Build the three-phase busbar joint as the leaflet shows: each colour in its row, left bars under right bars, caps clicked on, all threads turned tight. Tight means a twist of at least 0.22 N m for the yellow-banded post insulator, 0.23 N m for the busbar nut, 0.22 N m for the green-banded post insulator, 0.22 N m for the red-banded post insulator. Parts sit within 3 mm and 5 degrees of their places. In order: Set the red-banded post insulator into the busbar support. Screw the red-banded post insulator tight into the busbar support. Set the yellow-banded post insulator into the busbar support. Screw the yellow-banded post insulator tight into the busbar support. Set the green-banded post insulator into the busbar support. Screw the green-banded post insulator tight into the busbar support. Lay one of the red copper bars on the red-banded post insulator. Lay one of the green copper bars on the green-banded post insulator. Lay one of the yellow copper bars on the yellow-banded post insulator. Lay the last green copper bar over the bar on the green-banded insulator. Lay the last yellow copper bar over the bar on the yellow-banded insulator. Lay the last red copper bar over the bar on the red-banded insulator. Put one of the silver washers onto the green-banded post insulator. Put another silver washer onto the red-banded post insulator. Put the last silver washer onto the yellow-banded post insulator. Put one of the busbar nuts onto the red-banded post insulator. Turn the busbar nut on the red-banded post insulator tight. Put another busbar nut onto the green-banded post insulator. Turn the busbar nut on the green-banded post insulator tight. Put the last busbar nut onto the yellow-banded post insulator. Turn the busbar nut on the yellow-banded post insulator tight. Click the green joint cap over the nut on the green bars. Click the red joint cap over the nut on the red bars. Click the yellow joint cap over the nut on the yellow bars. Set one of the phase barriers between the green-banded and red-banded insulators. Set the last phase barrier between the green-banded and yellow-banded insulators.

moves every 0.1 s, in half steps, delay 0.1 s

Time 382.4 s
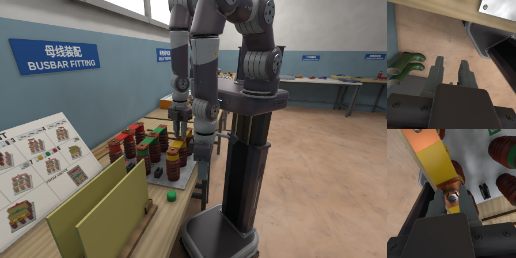C523 R485584430500600498407501537025e489458441 L509594373501600500521499598027e512467377

R502498501500386503500
R502500501500384503500
R502500501499384502500
R502498501499384502500
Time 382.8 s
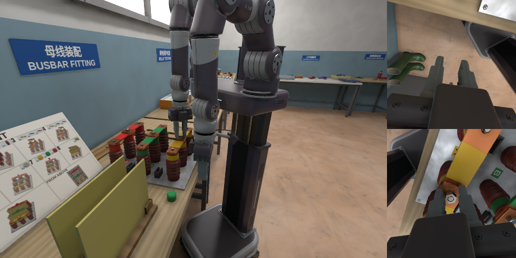C523 R485584430500600499412499453025e489458441 L509594373501600500521500598027e512467377

R500498503499384502500e504502515 Le498500499
R499500502499386502500
R499500502499386502500
R500498500499384502500
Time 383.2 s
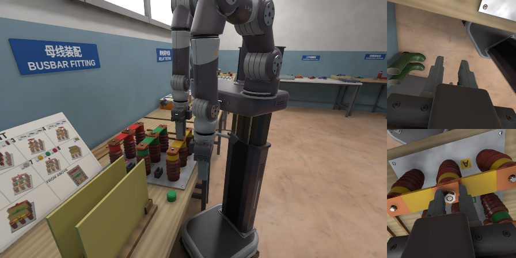C523 R485584430500600499479499402025e491459444 L509594373501600500521500598027e511467377

R500498500499410502484
R500498500497456500500
hold
hold
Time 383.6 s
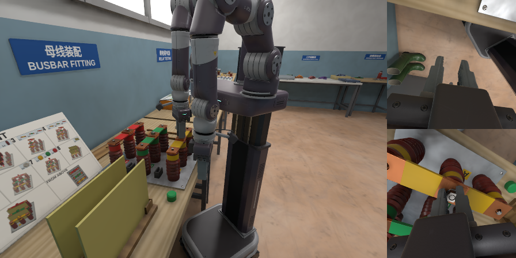C523 R485584431500600499541499409016e491459444 L508594373501600500521500598027e511467377

R499496492497528500500
R499496492497574500500
R499496492497608498500
R499496492497620498500e502500504
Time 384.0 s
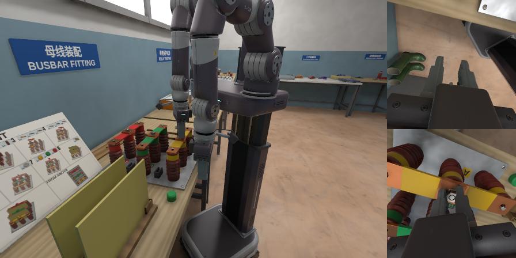C523 R486584431500600499519499402016e490459443 L509594373501600500521500598027e511467377

R499496492498620499500e502500504
R497496493498618499500
R497496493498620499500
R497496493498620499500
